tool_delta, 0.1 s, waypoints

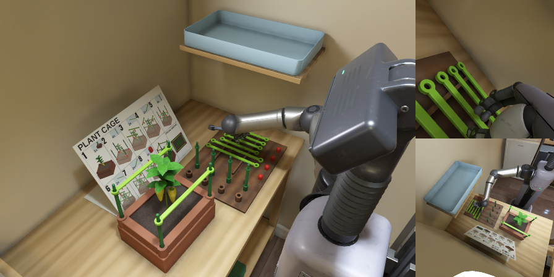R 143 837 979, 8 99 12, 51 -14 85, 16, tips 12 25 104, 20 53 105, 5 54 105, -8 34 55. Base. Camera 1657, 1 65 76, 100 -1 0

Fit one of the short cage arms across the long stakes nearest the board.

R500501505500500501501t500500500i500500500m500500501r500500500 B500500500
